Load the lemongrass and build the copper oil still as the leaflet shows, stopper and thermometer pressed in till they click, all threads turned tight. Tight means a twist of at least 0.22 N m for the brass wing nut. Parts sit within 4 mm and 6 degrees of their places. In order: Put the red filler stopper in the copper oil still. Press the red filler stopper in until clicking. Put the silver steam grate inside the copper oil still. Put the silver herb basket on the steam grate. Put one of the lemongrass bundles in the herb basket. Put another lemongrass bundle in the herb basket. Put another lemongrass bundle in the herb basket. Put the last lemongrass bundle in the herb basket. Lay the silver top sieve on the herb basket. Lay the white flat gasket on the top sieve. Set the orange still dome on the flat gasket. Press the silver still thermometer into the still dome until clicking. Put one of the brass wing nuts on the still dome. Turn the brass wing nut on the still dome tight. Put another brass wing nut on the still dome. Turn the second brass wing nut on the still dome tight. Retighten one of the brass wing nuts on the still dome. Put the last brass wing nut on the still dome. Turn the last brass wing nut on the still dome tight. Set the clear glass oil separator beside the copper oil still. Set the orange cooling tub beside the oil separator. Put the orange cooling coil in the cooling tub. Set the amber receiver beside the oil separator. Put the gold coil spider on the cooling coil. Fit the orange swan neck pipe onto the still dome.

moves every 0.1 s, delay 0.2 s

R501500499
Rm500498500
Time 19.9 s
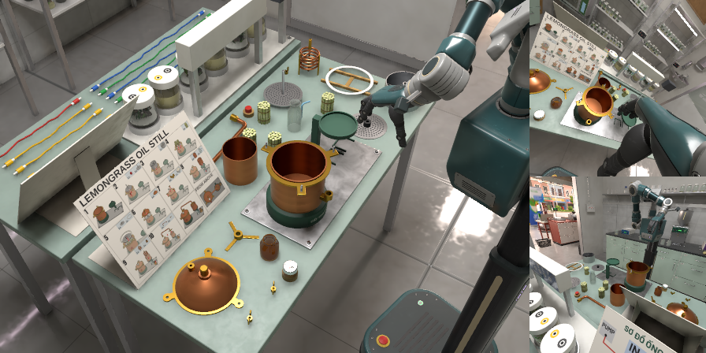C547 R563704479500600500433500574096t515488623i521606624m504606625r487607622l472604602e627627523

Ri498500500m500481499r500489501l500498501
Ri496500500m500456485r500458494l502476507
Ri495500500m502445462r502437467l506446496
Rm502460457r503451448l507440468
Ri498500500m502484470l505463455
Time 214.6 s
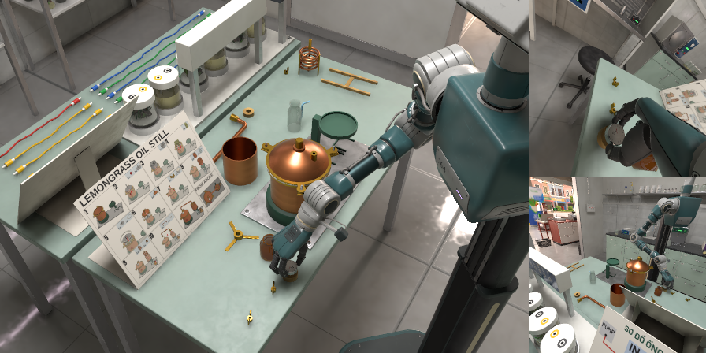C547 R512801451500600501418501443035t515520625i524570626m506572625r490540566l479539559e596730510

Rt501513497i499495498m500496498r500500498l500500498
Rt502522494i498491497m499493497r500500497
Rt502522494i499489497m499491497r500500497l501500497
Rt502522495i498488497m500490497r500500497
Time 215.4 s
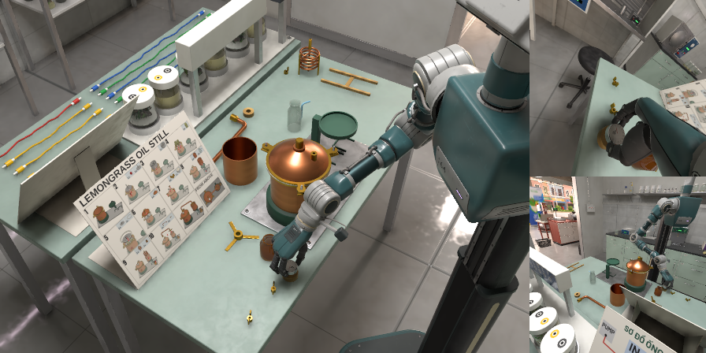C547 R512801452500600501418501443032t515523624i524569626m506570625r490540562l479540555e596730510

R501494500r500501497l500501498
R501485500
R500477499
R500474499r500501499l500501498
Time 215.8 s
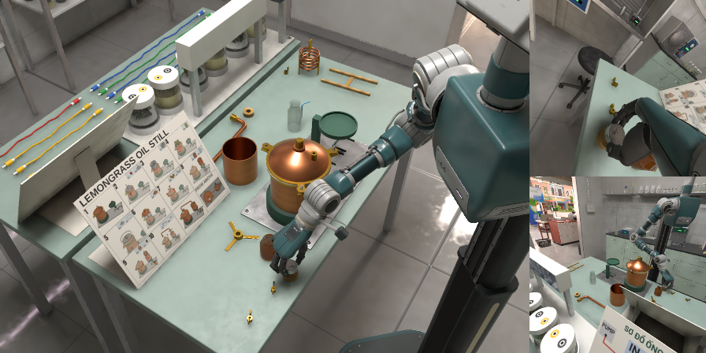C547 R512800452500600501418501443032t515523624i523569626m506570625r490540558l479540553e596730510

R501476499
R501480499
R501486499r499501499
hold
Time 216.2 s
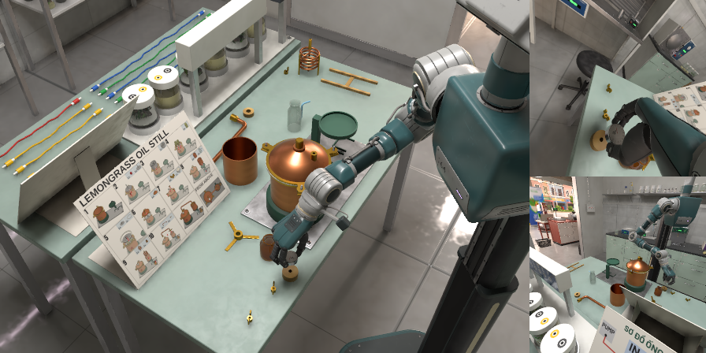C547 R512789451500600501418500443032t515523624i523569626m506570625r490541557l478542551e596727514

R500498499
hold
hold
Re506504494
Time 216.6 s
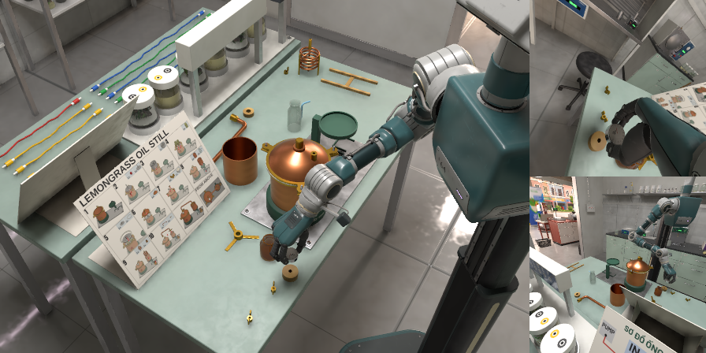C547 R511787451500600501418501443032t515523624i523569626m506570625r490542556l478542551e596727514

Re514509484
Re518512476
Re518512473
Re517512471
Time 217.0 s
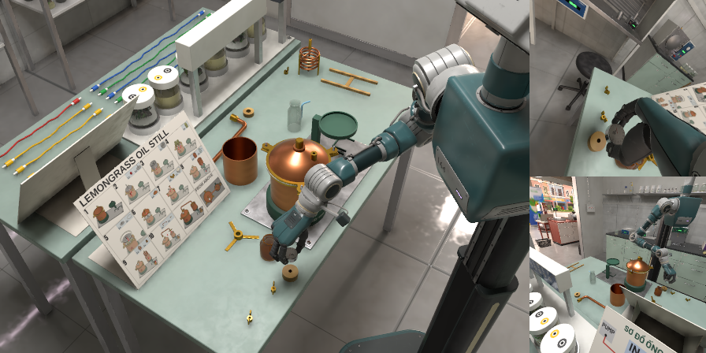C547 R511787451500600501418500443032t515523624i523569626m506570625r490542556l478542551e598729511

Re514510474
hold
hold
R501495502
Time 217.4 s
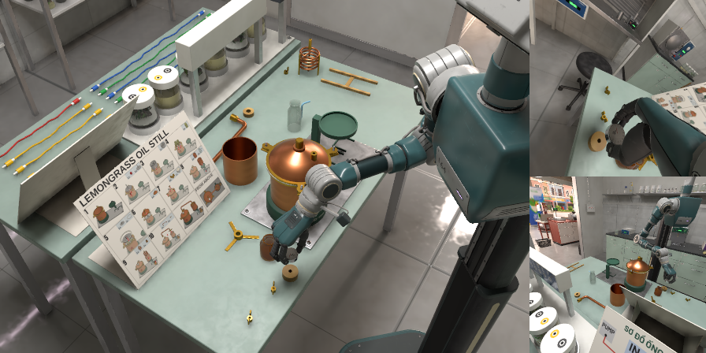C547 R512787451500600501418500443032t515523624i523569626m506570625r490542556l478542551e605734499

R502489504
R503484506500499500500
R503480508
R504469514500498500500
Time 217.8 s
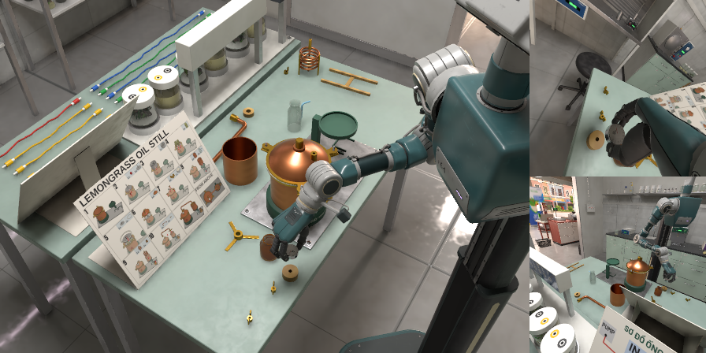C547 R512783453500600501418500443032t515523624i523569626m506570625r490542556l478542551e606733500

R506458518500497500500e500486526
R508453523500496499500e500482529
R509454525500496499500
R509456528500496500500
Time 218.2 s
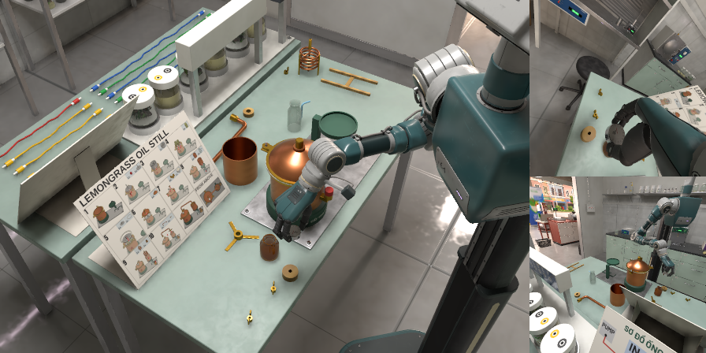C547 R514769459500600501420500440032t515523624i523569626m506570625r490542556l478542551e606729507

R509458531500496500500
R510461535500496499500e509471528
R511464537500496499500e513473522
R512466538500497500500
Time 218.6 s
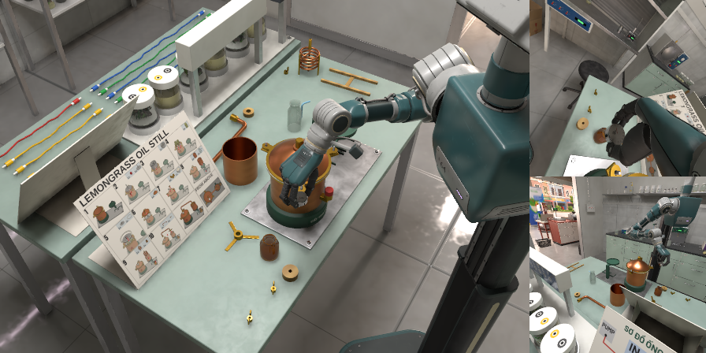C547 R518749474500600500424500435032t515523624i523569626m506570625r490542556l478542551e609716523

R513468540500497500500t501521494i499488497r500501499
R513474543501496499500
R513483545501496499500
R512494542500497499500
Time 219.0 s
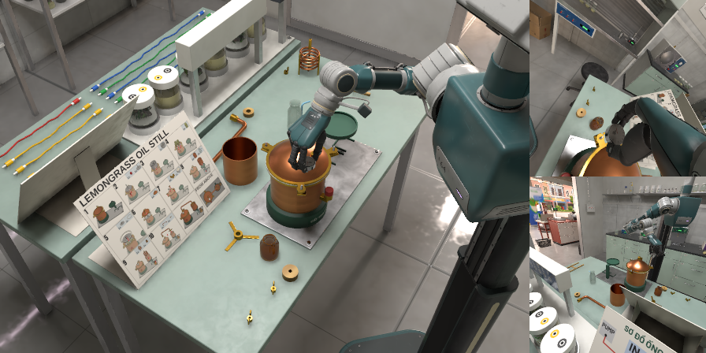C547 R523737489500600500427500432031t514523624i524569626m507570625r490542556l478542551e615708528

R510504534500498500500
R506511520
R503514508
R501510502
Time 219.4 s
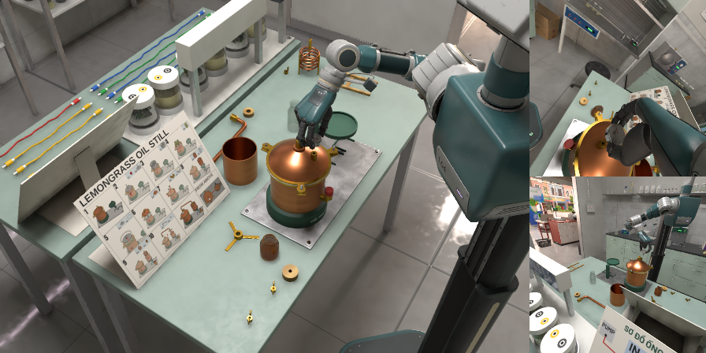C547 R529736506500600500430500429031t514523624i524568626m507570625r490543556l478542551e623704527

hold
R499500499
hold
hold
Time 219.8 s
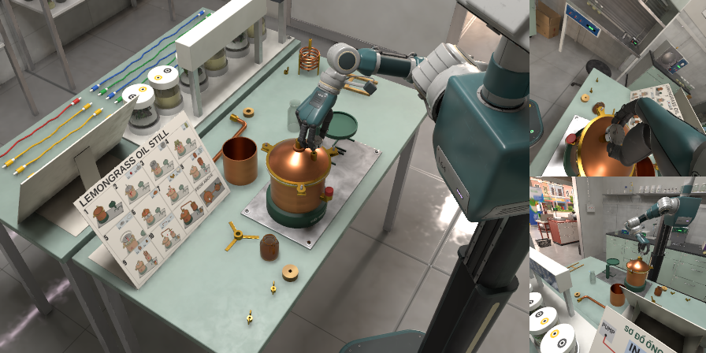C547 R529738507500600500430500429031t514523624i524568626m507570625r490543556l478542551e623704526

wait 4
R499500498
Rt503521495m499490497
hold
hold
R500503499500499501500
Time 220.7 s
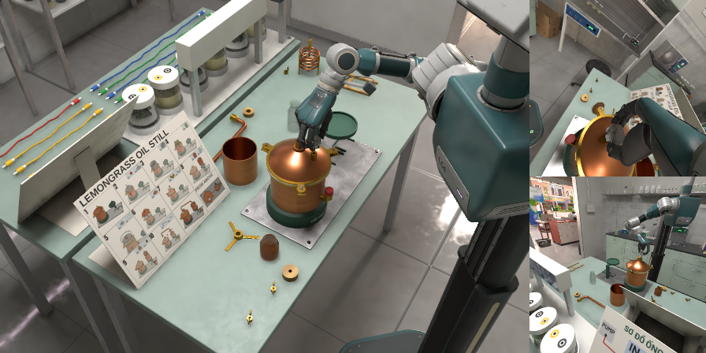C547 R528738507500600500430500429031t514523624i524568626m506570625r490543556l478542551e623704526

R501506498501499502500
R501508498
R501507498
R500505499
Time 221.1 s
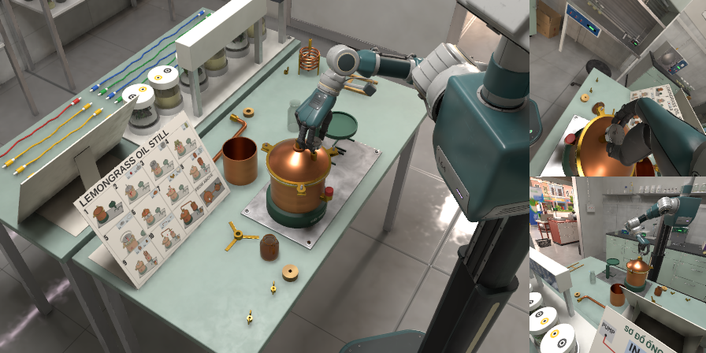C547 R529740507499600501431500428031t515522624i524568626m506570625r490543556l478542551e624705525

hold
hold
hold
hold
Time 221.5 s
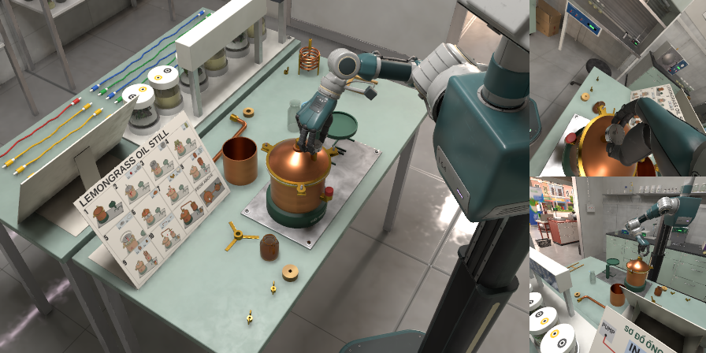C547 R529741506498600501431500428031t515522624i524568626m506570625r490543556l478542551e624705524

R499504499t503527492i498485496m500488496
R499508499t503528492m500487496
R500511499
R500511499t503528491
R499513499
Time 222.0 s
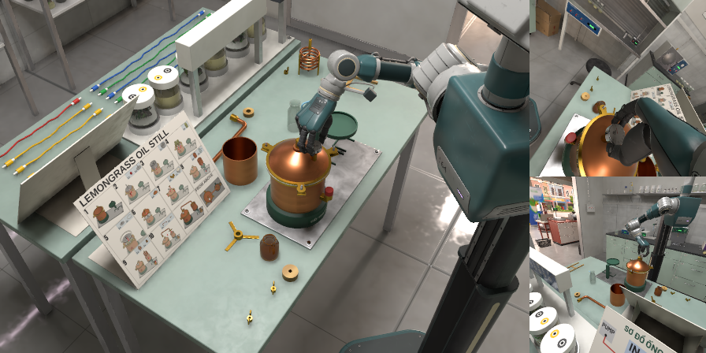C547 R528743507498600501430499428031t515522624i524568625m506569625r490543556l478542551e624706524

R499513500
R500511500
hold
hold
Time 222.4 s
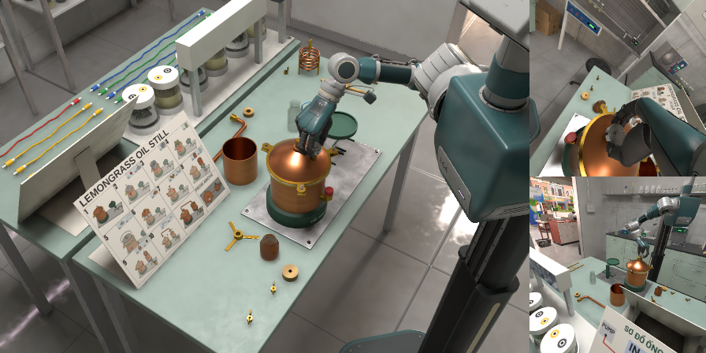C547 R528744506497600501431499428031t515522624i524568625m506569624r490543556l478542551e624706524

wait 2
R500506500t501515497i499493498m500494498
R500503500t499500500i500499500m500499500
R500502499t500499500i500501500m500501500
Rt500499500i500501500m500501500
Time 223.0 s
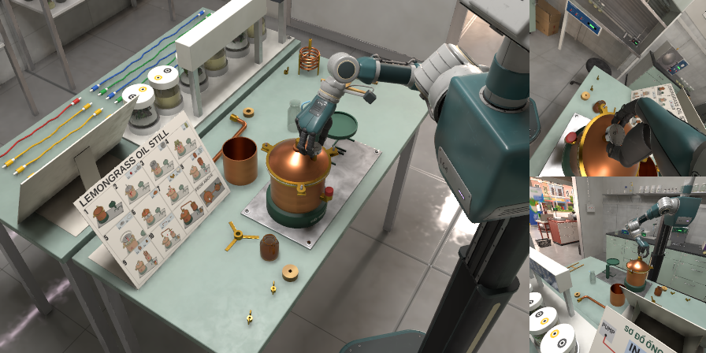C547 R528744507498600501431499428032t515521624i524568625m506570624r490543556l478542551e624706524

Rt500499500i500502500m500502500
Rt500498500i500502500m500503500
Rt500492500i499511500m500509500r500500503l500499503
R500500499m500509500r500499503
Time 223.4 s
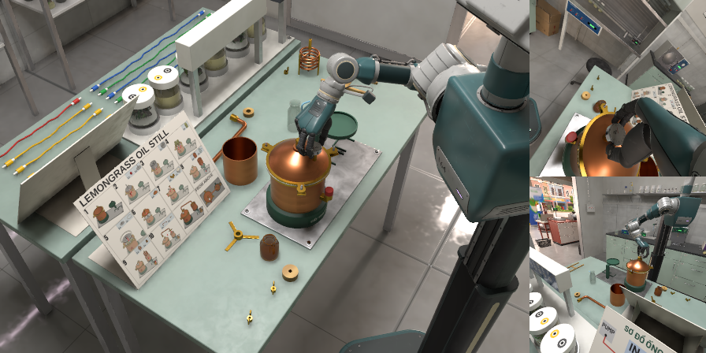C547 R528745507498600501431500428037t514519624i525570626m506572625r490543556l478542551e624706524

Rt501496501r500498507l501498506
Rm500502501r500499504l500499504
Rl500500503
Rr500500502l500500502
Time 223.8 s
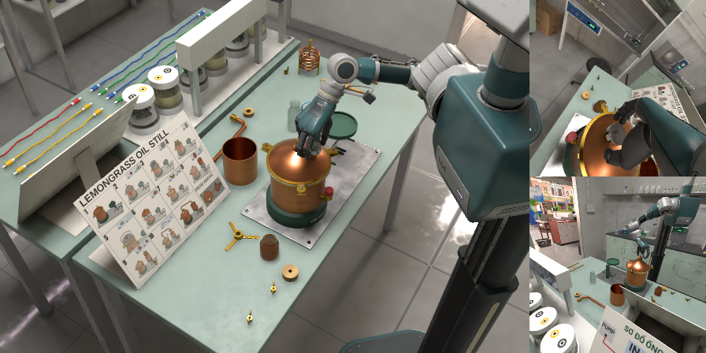C547 R528745507498600501431500428053t515512625i524581626m506581625r490541562l478540556e624706524

R500498499
R500491499r500500502
R499484498r500500502l501500501
R499483498
R500485499l501500501
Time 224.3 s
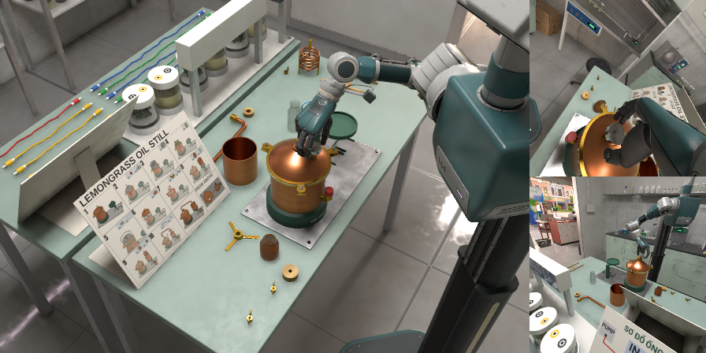C547 R528742507498600501430500428053t515513625i524581626m506581626r490541564l478539558e624705525

R500491499r500499501
hold
hold
hold
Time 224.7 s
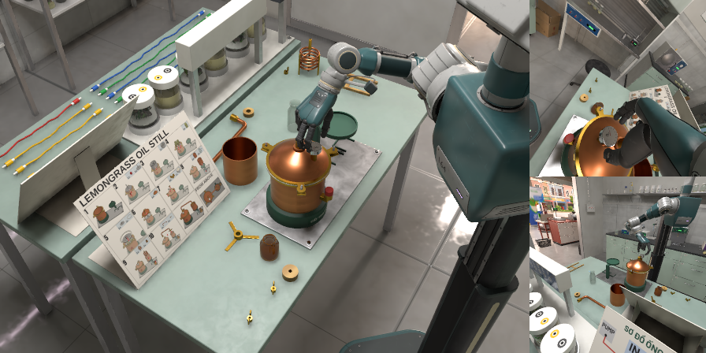C547 R528737507498600501430500428053t515513625i524581626m506581626r490540566l479539559e623704526

Rt500499499i500501500m500499499
Rt500494500i498507501m499489495
Rt500485501i495516501m499473481
Rt500479499i495520499m499467463
Rt500482498i494516497m500476460
Rm500492473
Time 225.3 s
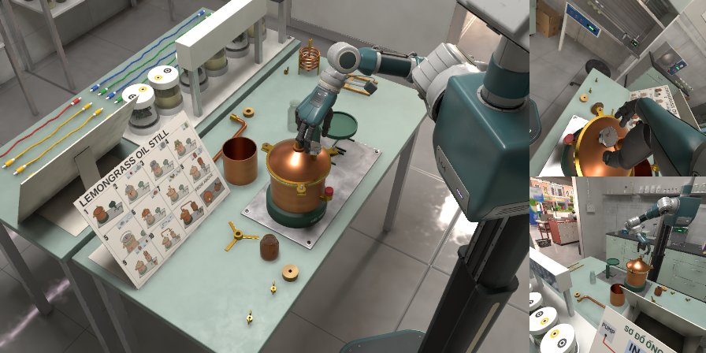C547 R528737507498600501430500428057t515506626i522590627m506567618r490540566l479539559e623705526

Rm501498489
Rm501500494
hold
R493497495500501500500t500510501i499495501
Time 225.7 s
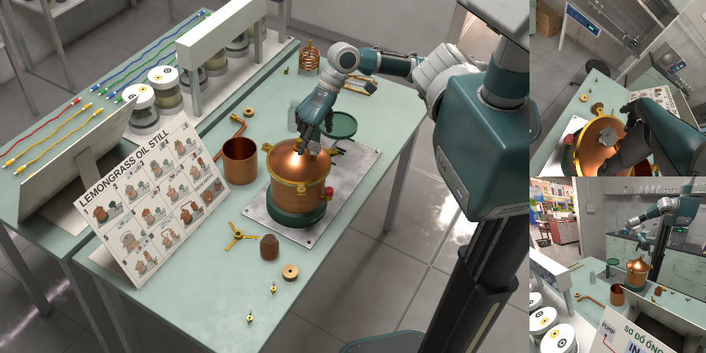C547 R528737507498600501430500428071t515488623i516606624m506544577r490540566l479539559e623705526

R481493488499504500500t500515501i499489501
R469489479500508500500t500515501i500489501
R461487471500511500500t500512500i500488500
R459487463500512500500t500513500i500487500
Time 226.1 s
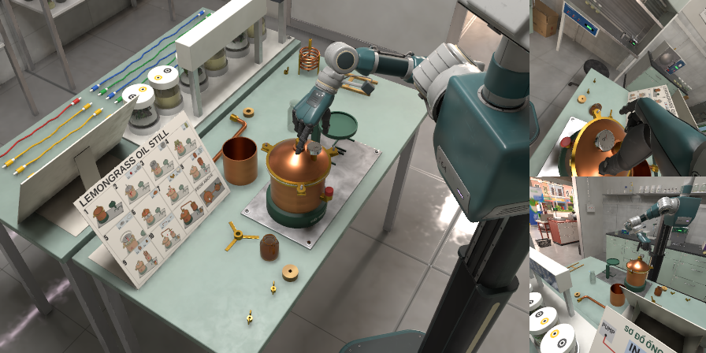C547 R523735504499600500428499431055t515500624i515597625m506544574r490540566l479539559e616705529

R462489458500512500500t500514500i500487500
R467492454500512500500t500512500i500487500
R473496450500512500500t500510500i500488500e447503504
R478503448500513501500t500498500i500499500e449510495
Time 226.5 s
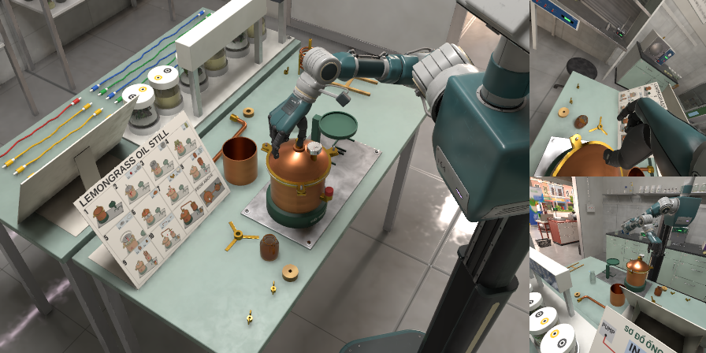C547 R508731491499600501418500443034t515514624i515583625m506544574r490540566l479539559e600705535

R481511448499513501500t500506499i501493499m500500499r500500499l500500499e454520483
R487521452499514501500t500500499i500498500m500500501r500501500l500499500e466531471
R492533457499514500500t500504500i500496500e484539463
R499543465500513500500t500501500m500500501l500500501e501538463
